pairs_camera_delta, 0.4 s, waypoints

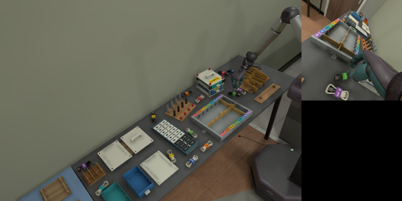R 642 -104 1799, 6 78 63, -84 38 -39, 14, tips 15 33 125, 23 61 125, 6 62 125, -10 40 66, -21 39 60. Base. Camera 1298, -12 -74 -66

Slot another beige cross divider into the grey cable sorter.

position x=+104 y=-100 z=+97 rotation rx=+2.0 ry=+6.5 rz=+5.5 grip=+1 thumb thumb_x=+0 thumb_y=+0 thumb_z=+0 index index_x=+0 index_y=+0 index_z=+1 middle middle_x=+0 middle_y=+0 middle_z=+0 ring ring_x=+0 ring_y=+0 ring_z=+0 little little_x=+1 little_y=+0 little_z=-1 | base forward=+0 left=+0 turn_left=+0.0
